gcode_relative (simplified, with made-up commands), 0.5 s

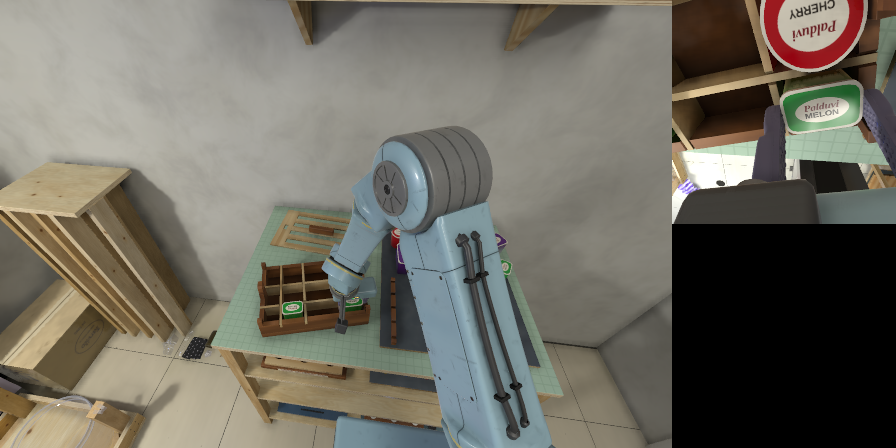R 434 233 83, 17 4 -98, 27 -96 1, 52. Camera 22 196 739, 73 10 -68, 13 -99 0

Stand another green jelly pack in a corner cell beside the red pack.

G91 G1 X0.2 Y-0.3 Z0.3 A-0.1 B0.5 C0.0 S64.2
